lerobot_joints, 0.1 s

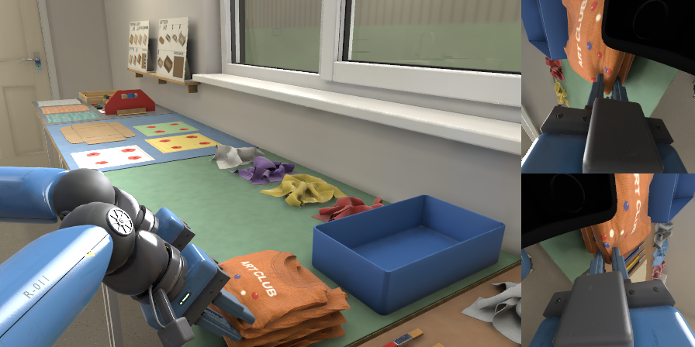R joints -48 -22 114 -37 -66 -29, 381 -62 851, 70 -5 -72, 71 -6 70, 17. L joints -41 -23 115 -29 -56 -45, 392 61 851, 70 -8 -71, -71 6 -70, 18. Torso joints 723. Base. Camera 162 -463 1209, 51 80 -32, 84 -54 0
{"right_j1.pos": -48.4, "right_j2.pos": -21.6, "right_j3.pos": 113.7, "right_j4.pos": -37.2, "right_j5.pos": -66.4, "right_j6.pos": -29.4, "right_grip.pos": 18, "left_j1.pos": -41.1, "left_j2.pos": -23.3, "left_j3.pos": 114.7, "left_j4.pos": -28.7, "left_j5.pos": -56.3, "left_j6.pos": -45.3, "left_grip.pos": 19, "t1.pos": 723.3, "forward.pos": 0.0, "left.pos": 0.0, "turn_left.pos": 0.0}

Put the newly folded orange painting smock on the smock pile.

{"right_j1.pos": -47.7, "right_j2.pos": -21.3, "right_j3.pos": 113.4, "right_j4.pos": -36.3, "right_j5.pos": -66.4, "right_j6.pos": -30.3, "right_grip.pos": 21, "left_j1.pos": -40.4, "left_j2.pos": -23.0, "left_j3.pos": 114.5, "left_j4.pos": -27.8, "left_j5.pos": -56.3, "left_j6.pos": -46.2, "left_grip.pos": 21, "t1.pos": 722.8, "forward.pos": 0.0, "left.pos": 0.1, "turn_left.pos": 0.0}
